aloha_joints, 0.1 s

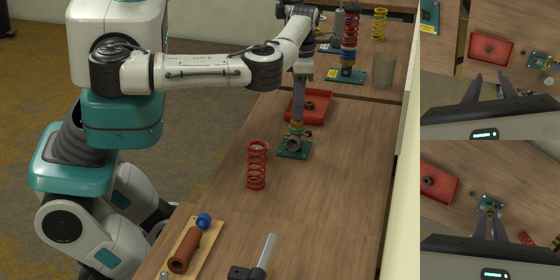R joints 90 1 -87 71 -91 93 -110, 480 50 110, 0 0 -100, 0 -100 0, 16. L joints 91 53 -79 96 92 -102 48, 480 290 165, 0 0 -100, 8 -100 0, 46. Torso joints 218. Base. Camera 249 -1573 932, 0 87 -49, 100 0 0
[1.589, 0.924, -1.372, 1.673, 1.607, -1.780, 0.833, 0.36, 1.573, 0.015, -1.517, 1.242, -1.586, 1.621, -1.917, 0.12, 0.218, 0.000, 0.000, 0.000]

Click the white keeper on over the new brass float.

[1.589, 0.923, -1.373, 1.672, 1.607, -1.780, 0.832, 0.36, 1.562, 0.015, -1.525, 1.243, -1.594, 1.610, -1.916, 0.00, 0.218, 0.000, 0.000, 0.000]
